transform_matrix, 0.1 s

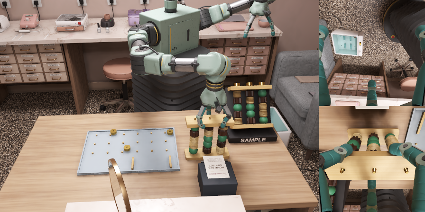R 598 -284 183, -1 1 -100, -92 -40 0, 76, tips 0 -44 146, 37 18 146, -45 26 147. L 351 286 339, 0 0 -100, 0 -100 0, 142, tips 0 82 147, 71 -41 147, -71 -41 147. Base. Camera 1208 -1007 859, -66 52 -54, 62 78 -2
right matrix: 0.401 -0.916 -0.006 0.598 -0.916 -0.401 0.011 -0.284 -0.013 0.001 -1.000 0.183; gripper: 0.076; thumb: 0.000 -0.044 0.146; index: 0.037 0.018 0.146; middle: -0.045 0.026 0.147
left matrix: 1.000 0.000 -0.003 0.351 0.000 -1.000 -0.001 0.286 -0.003 0.001 -1.000 0.339; gripper: 0.142; thumb: 0.000 0.082 0.147; index: 0.071 -0.041 0.147; middle: -0.071 -0.041 0.147
base: 0.000 0.000 0.000

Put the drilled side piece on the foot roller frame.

right matrix: 0.402 -0.916 -0.006 0.598 -0.916 -0.402 0.011 -0.284 -0.012 0.001 -1.000 0.201; gripper: 0.098; thumb: 0.000 -0.057 0.147; index: 0.049 0.027 0.147; middle: -0.053 0.031 0.147
left matrix: 1.000 0.000 -0.001 0.351 0.000 -1.000 -0.001 0.286 -0.001 0.001 -1.000 0.339
